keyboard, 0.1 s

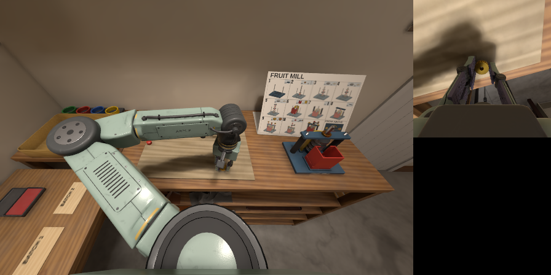R 68 497 285, 0 100 0, 94 0 -35, 27. Base. Head 0 49. Camera 1337, 0 75 66, 100 0 0

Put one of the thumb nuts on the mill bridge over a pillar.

> d11 r16 w2 x10
